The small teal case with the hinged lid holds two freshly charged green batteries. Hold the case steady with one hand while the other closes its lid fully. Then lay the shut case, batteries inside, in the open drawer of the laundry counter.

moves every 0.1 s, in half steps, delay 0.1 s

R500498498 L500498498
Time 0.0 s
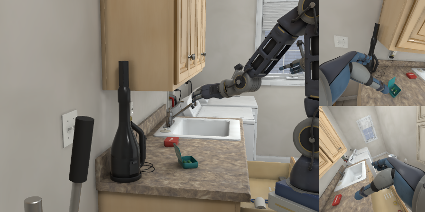C509 R642520654432534565570502572081t513490603i518589604m503590605r489590602e676469535 L546543593498547588600506499081t513510603i518411604m503411605r489410602e613469508

Lm500501500
Li498500500m500516499r500509501
R503498497 Li496500500m500537488r500536496
L503498497i496500500m501546468r502553473
Li497500500m502534463r502543457
Lr502519463
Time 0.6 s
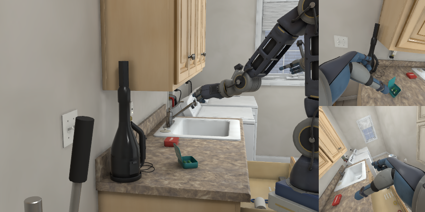C509 R642520654432534565570502572081t513490603i518589604m503590605r489590602e676469535 L546543593498547588600506499063t513510603i514411604m504460576r491464577e613469508

hold
Lm500501494r500501494
Lt500499500i501499500r500500496
Lt499507497i506490496
Lt499509496
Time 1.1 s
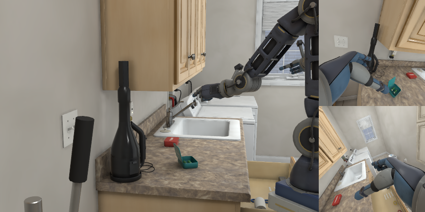C509 R642520654432534565570502572081t513490603i518589604m503590605r489590602e676469535 L547543593498547588600506499063t513511603i515408603m505464563r491467556e613469508

Li504492496
hold
hold
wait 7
L503496497
hold
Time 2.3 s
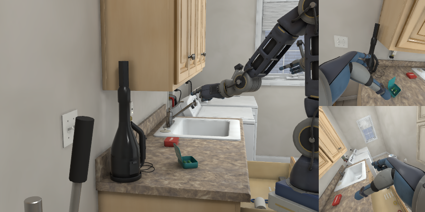C509 R642520654432534565570502572081t513490603i518589604m503590605r489590602e676469535 L547543593498547588600506499073t512519599i518404601m505464563r491467556e614469507

hold
R500500498t500501500i500499500m500499500r500499500 L500500498
R496506501500496500500t500512501i500488501m500488500r500488500 L500506502
R487516505500492498500t500512501i500486501 L500514510500498500500
R473534512501486496500t500512500i500489500m500488500r500489500 L499530522498496498500
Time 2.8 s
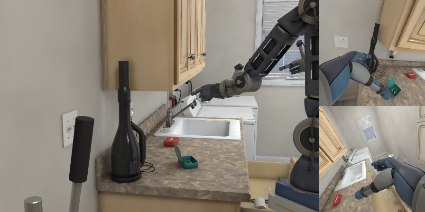C509 R642521654431534564568502573073t513497604i518581605m503583605r489583602e676469537 L546543594498547588600506499073t512519599i518403601m505464563r491467556e612469509

R459550518499480496500t500505500m500495500r500496500 L497544534497494495500
R448562521499474494500i500499500m500499500r500496500 L496558546497494495500
R443568524499472494500t500501500i500499500m500498500 L496568554495494495500
R441572526499470494500 L495574558495492495500
R441572526499470494500 L493574558495492493500
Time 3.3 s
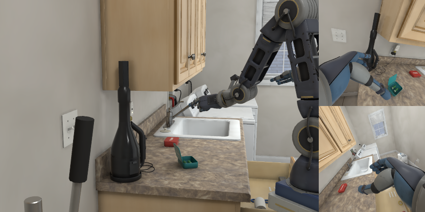C509 R628536660421538548552499586057t513504604i518574605m503575605r490574602e666470556 L545558606495550586600502504073t512519599i518403601m505464563r491467556e596474526

R441572526498470491500 L494574556495492493500
R439572525500470492500 L494572556495492495500
R439572525499470494500 L496574556497492495500
R439572525499470494500 L495574558497492495500
R441570528500472492500 L493574558495492493500
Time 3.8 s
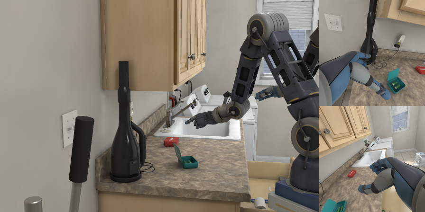C509 R611557667414544524526497597056t513505604i518573605m503574605r490574602e654479580 L543579621492554584599496512074t512519599i519403601m505464563r491467556e584486547

R439572527500472492500 L493572558495492493500
R439572527499470494500 L494572556495492495500
R439572527497470493500 L494572556495490495500
R439570525497470493500 L494572556497492495500
R439570525500470492500 L494572556497494495500
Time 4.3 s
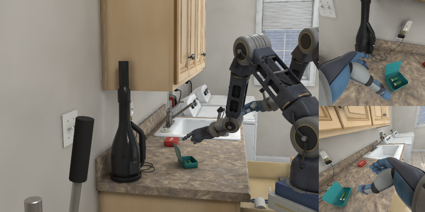C509 R595577674414551500498498600056t513505604i518573605m503574605r490574602e646495600 L541599637489558580598491520074t512519599i519403601m505464563r491467556e579504565

R439572527500472492500 L495568552497494495500
R439570527499472494500e469580555 L495564548497494495500
R444564522499474494500 L495554540497494497500
R451556520499478494500 L495542532498496498500
R466538515501484496500 L497528522
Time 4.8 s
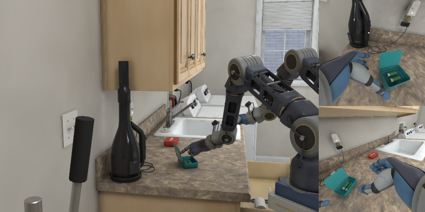C509 R579596681420556477473500596056t513505604i518573605m503574605r490574602e640515613 L539616651486561578596489526074t512519599i519402600m505464563r491467556e579520577

R480524508500490498500 L497516512
R491510502 L499506504500500500500
R496500499500498500500
hold
R502498498
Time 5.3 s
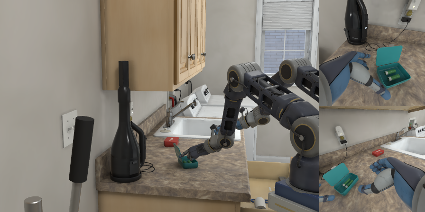C509 R575600682423557472466500594056t513505604i518573605m503574605r490574602e638520615 L539620653487561578596488526074t512519599i519402600m505464563r491467556e578523578

hold
hold
hold
R503496497
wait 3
L502504500
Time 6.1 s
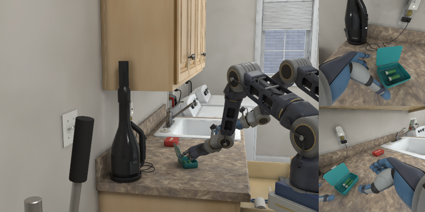C509 R575600682423557472466500594056t513505604i518573605m503574605r490574602e639519615 L539620653487561578596488526074t512519599i519402600m505464563r491467556e578523578

L502512502
L501524506
L498534510500498500500
L497540514
L498540518
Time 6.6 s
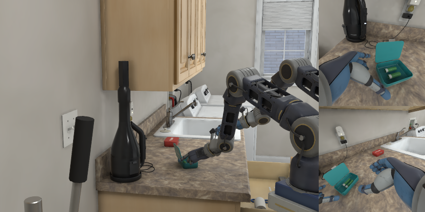C509 R575600682423557472466500594056t513505604i518573605m503574605r490574602e639519615 L538627656486561578596488527074t512519599i519402600m505464563r491467556e578530581

L497534522
L497524522
L498512520
L496506518498500500500
L497502512
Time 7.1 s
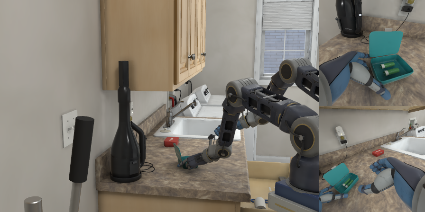C509 R575600682423557472466500594056t513505604i518573605m503574605r490574602e639519615 L537634662486562577596488527074t512519599i519402600m505464563r491467556e579538584

L499500506
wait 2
L500498498
hold
Lt501486505i495512505
Lt501485506i494517506
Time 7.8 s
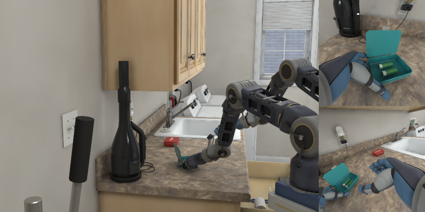C509 R575600682423557472466500594056t513505604i518573605m503574605r490574602e639519615 L537634663486562577595488527070t512516601i517404601m505464563r491467556e579539584

Lt501479506i496521506m500500498r500499498
Lt500470504i499530504m500500497r500500497
Lt500459501i501540501
Lt498461500m500500497r500500498
Lt497462500r500500498
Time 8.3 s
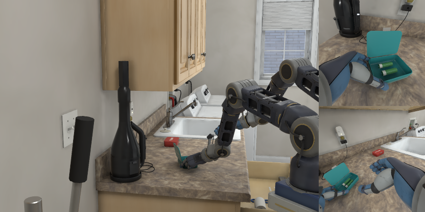C509 R575600682423557472466500594056t513505604i518573605m503574605r490574602e639520615 L537634663486562577595487527051t514505605i513419606m505464559r491467553e579539584

Li502535500m500500497r500500498
Lr500500498
Lt497463500m500500497r500500498
hold
Lt496462500i502533500m500500498r500499498
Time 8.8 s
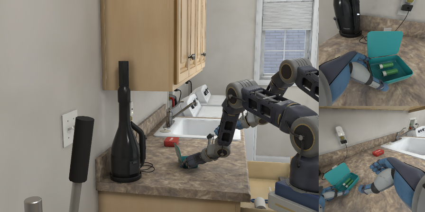C509 R575600682423557472466500594056t513505604i518573605m503574605r490574602e639520615 L537634663486562577595487527052t513506605i513419606m505463555r491466550e579539584

hold
Lm500499498r500499498
hold
hold
R497496495 L501502496500504500500r500499499
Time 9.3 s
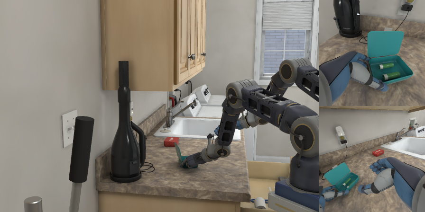C509 R575600682423557472466500594056t513505604i518573605m503574605r490574602e639520615 L537633663486562577595487527052t512505605i514419606m505463553r491465548e579539584

R491496494 L499502496500510500500
R484496490 L495502493500516502500
R478498487 L494502490500522502500
R469496481 L490502488500530502500
R462496477 L489502485500534500500
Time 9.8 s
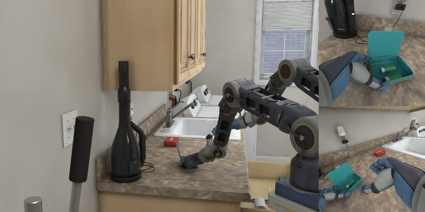C509 R570600680423557472466500594056t513505604i518573605m503574605r490574602e636519614 L536633662499562579599487511052t512506605i515419606m505463553r491464547e573537581

R454494475 L489502485500536500500t496462499
R452494477 L490502488500536502500
R449496479502500500500 L490502490502536502500
R451498483 L492504490502536500500
R449500489 L490504490500536500500
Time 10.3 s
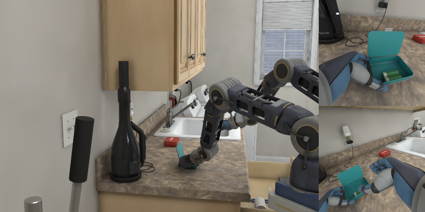C509 R556600674423557472466500594056t513505604i518573605m503574605r490574602e630519611 L534634660526562574596487477052t512505604i515420606m505463553r491464547e558538571

R449500497 L492502492500536502500
R448502505 L492502492500536502500
R450502511 L492504492502538500500
R454504514 L491504494502538500500
R458502513 L491504494502536502500
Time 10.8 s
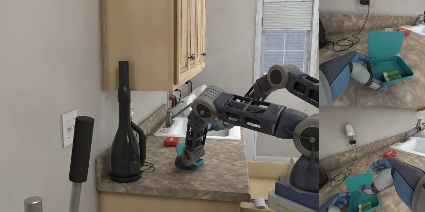C509 R543601677423557472466500594056t513505604i518573605m503574605r490574602e625527611 L533634659547562563586486450052t512505604i515420606m505463553r491464547e542548556

R466502513 L493502496502532502500
R474502508 L491502494502526502500
R482500506 L491502494502520502500t495461499i501532499
R489498504 L495502495502514502500
L497502495
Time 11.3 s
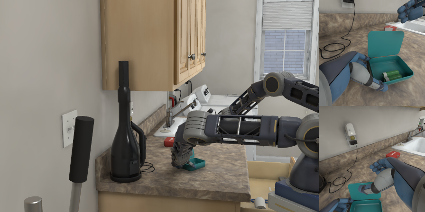C509 R536601679423557472466500594056t513505604i518573605m503574605r490574602e622533612 L532634658558562552573487433051t512505604i515421607m505463553r491464547e534565544

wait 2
R502498498
hold
R503504495500502500500
R504510491500504500500
R501522486500504500500
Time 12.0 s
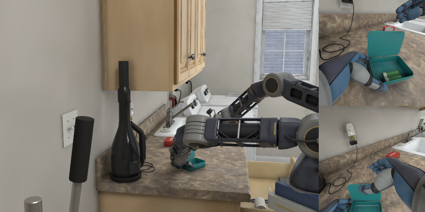C509 R537602679423557473467500594056t513505604i518573605m503574605r490574602e621533612 L531634658559562552573487433051t511505604i515421606m505463553r491464547e534566544

R500532482e487512495
R503532476500502500500
R510522472
R522508464 Lt498462500
R534500456
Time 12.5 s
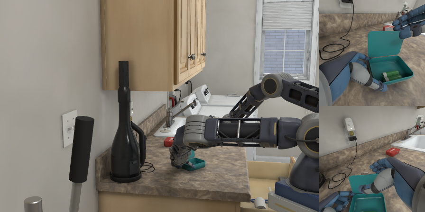C509 R539610672422557475469500595056t513505604i518573605m503574605r490574602e620531610 L531634658559562552573487433051t511505604i515421607m505463553r491464547e534566544

R539504451
R541516452
R537528455
R531536462
R525540469e490514498
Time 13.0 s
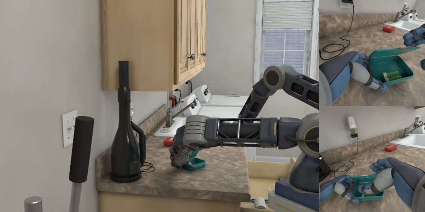C509 R547614662422557475469500595056t513505604i518573605m503574605r490574602e620526607 L531633658559562552573487433051t511505604i516421607m505463553r491464547e534566544

R519540478e488520499
R511532486
R508526493
R505522495 Lt499461500i500530500
R503524495
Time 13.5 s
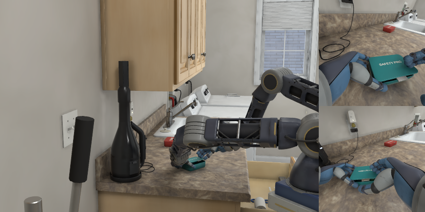C509 R551622658422557475469499595056t513505604i518573605m503574605r492575602e618530608 L531634658559562552573487433051t511505604i515420606m505463553r491464547e534566543

R503522497r498500500
R501520496
Rr496500501
R501512494r495500501
hold
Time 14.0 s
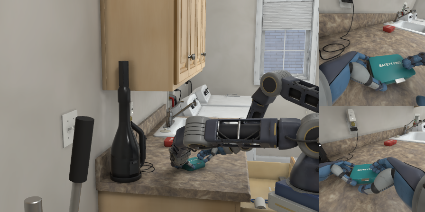C509 R551625658422557476469498595056t513505604i518573605m504574605r493574601e618532608 L531634658559562552573487432051t510504605i516419606m505463553r491464547e534567543

Rr495500501
Rr494499501 Lt501462500
Rr494499502
Rt500495500i500506500m500505500r492504501 Lt501471501i499525501
Rt500485499i500516499m500514500r492515501 Lt500490502i500508502
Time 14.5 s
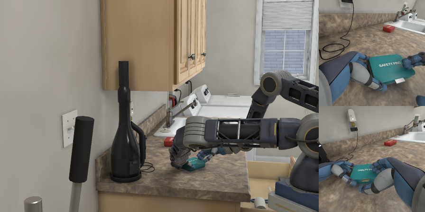C509 R551624658422557476469498595056t513505604i518573605m504574605r492574602e618531608 L531634658559562552573487432051t510504605i516418606m505463553r491464547e534567543

Rm500515500r491518500 Lt500501500i500499500
Rr490519499 Lt500503500i501498500
Rt500497499r489516497 Lt499503499i500499500
Rr488513496
Rr488510496 Lt499497501
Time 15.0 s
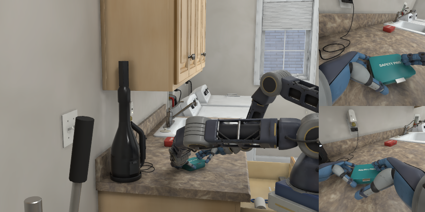C509 R551625657422557476469498595081t513490603i518589604m503589605r491592602e617532608 L531634658559562552573488432062t511512603i517413605m505463553r491464547e534567543

Rr488505497
Rr488502498 Li500502501
Rr489499500 Lt499497501
Rr489498501
Rr489496501
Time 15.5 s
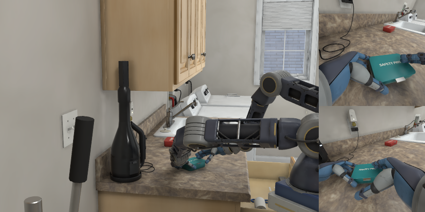C509 R550625657422557475468497595081t513490603i518589604m503590605r490598600e617532608 L531634658559562552573488433061t511511603i516413605m505463553r491464547e534567543

Rr490495501 Lt499496501
Rr490494501 Lt498496501i499503501
Rr490494502
Rr491492503
Rr491491503 Li500503501
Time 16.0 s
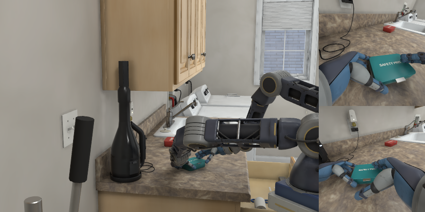C509 R550625658422557476468497595081t513490603i518589604m503590605r489597600e617532608 L531634658559562552573488433059t510510603i516414605m505463553r491464547e534567543

Rr491490503 Lt498496501
Rr491489503 Lt498496500
Rr492488503
Rr492487503
Rr492487503 Lt499497500
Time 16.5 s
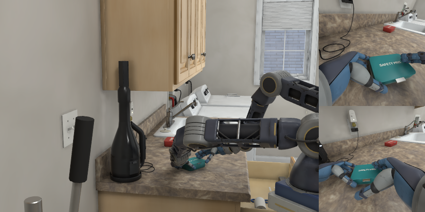C509 R550624658422557476468497595081t513490603i518589604m503590605r489594601e618532608 L531634658558562552573488433057t509507603i516414605m505463553r491464547e534567543

Rr492487503 Lt500496501
Rr493487503 Lt500495501
Rr493486504 Lt501494502
hold
Rr493486504 Lt501495501
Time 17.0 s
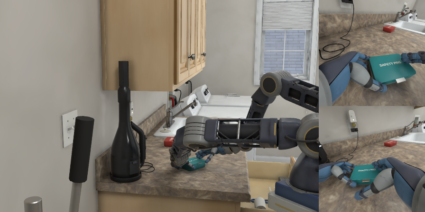C509 R551624658421557476469497595081t513490603i518589604m503590605r489593601e618532608 L531634658559562552573488433055t510506604i516414605m505463553r491464547e534567543

Rr493485503
Li500503501
Lt500496501i501503501
Rr494485503
hold
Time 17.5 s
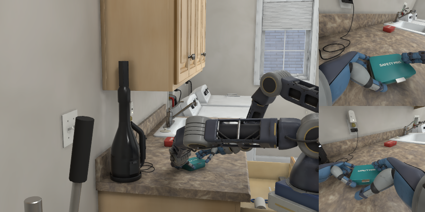C509 R551624658421557476469496595081t513490603i518589604m503590605r489590602e618532608 L531634658559562552573488433055t511506604i517414605m505463553r491464547e534567543

Lt500496500
Lt500497500i500503501
hold
Li499503501
Rr494489503 Lt499499500
